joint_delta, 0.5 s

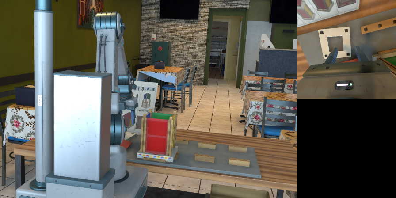R joints -22 22 -16 113 2 31 17, 560 58 109, 26 -5 -96, -18 -98 0, 58. Torso joints 491. Base. Camera -994 -339 504, 97 18 -17, 20 -98 5

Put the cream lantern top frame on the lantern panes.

R511535511518512446492500 B500500500
